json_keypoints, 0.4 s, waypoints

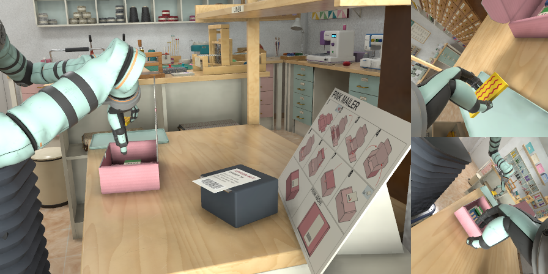R 424 -199 923, 7 10 -99, -14 99 9, 34, tips 13 16 105, 17 63 105, 3 63 105. L 416 329 865, 0 0 -100, -97 24 0, 35, tips 13 -15 104, 18 -63 105, 4 -63 105. Base. Camera 458 -1001 1142, 17 95 -26, 98 -18 -3
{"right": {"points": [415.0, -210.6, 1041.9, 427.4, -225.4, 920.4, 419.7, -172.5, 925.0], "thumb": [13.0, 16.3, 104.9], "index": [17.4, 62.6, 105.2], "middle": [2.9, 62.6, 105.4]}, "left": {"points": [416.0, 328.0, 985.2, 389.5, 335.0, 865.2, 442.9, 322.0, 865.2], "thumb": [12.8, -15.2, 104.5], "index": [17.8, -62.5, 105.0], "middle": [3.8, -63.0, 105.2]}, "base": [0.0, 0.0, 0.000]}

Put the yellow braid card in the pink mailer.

{"right": {"points": [415.0, -210.9, 1041.9, 427.5, -225.8, 920.4, 419.7, -172.4, 925.1], "thumb": [13.1, 16.3, 104.9], "index": [17.4, 62.7, 105.1], "middle": [2.9, 62.7, 105.4]}, "left": {"points": [425.0, 253.5, 996.1, 409.0, 265.7, 876.1, 440.3, 240.7, 876.1], "thumb": [13.8, -31.7, 101.4], "index": [17.3, -52.1, 103.0], "middle": [3.6, -56.8, 103.4]}, "base": [0.0, -0.1, 0.000]}
